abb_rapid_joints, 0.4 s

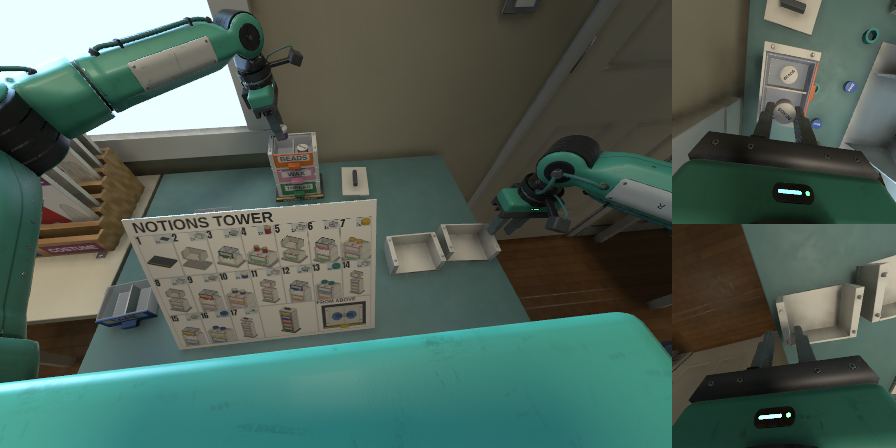R joints 74 86 -84 123 -96 82 -138, 423 -443 92, 0 1 -100, 8 100 1, 30. L joints 96 23 -91 74 101 -84 141, 699 74 214, 1 -19 -98, -100 0 -1, 29. Torso joints 555. Base. Head -6 54. Camera 127 -9 586, 58 -6 -81, -11 -99 0
T_ROB_R: MoveAbsJ [73.9,86.4,-83.8,123.0,-96.3,81.8,-138.1], vmax, fine, tool0;
T_ROB_R: g_MoveTo 29.7;
T_ROB_L: MoveAbsJ [95.8,23.0,-91.1,73.7,101.3,-83.8,140.6], vmax, fine, tool0;
T_ROB_L: g_MoveTo 28.7;
Set_torso [554.7];
Set_base [0.0,0.0,0.0];
Set_head [-6.0,54.1];

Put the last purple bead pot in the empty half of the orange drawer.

T_ROB_R: MoveAbsJ [73.8,86.0,-83.7,123.0,-96.4,81.8,-137.8], vmax, fine, tool0;
T_ROB_L: MoveAbsJ [95.8,23.2,-91.1,73.9,101.3,-83.8,140.6], vmax, fine, tool0;
T_ROB_L: g_MoveTo 24.9;
Set_base [0.1,0.0,0.0];
